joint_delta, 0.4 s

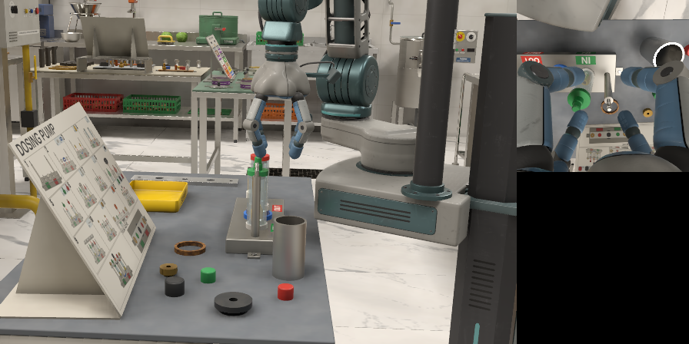R joints 27 -118 2 116 1 63 17, 205 239 206, 1 0 -100, 28 96 0, 67, tips 0 -43 158, 42 0 157, 0 43 157, -43 0 157. Torso joints 594. Base. Camera -407 1343 463, 49 -84 -24, -86 -51 3

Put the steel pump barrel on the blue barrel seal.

R381502602382495512620500t500500500i500500500m500500500r500500500 B500500500
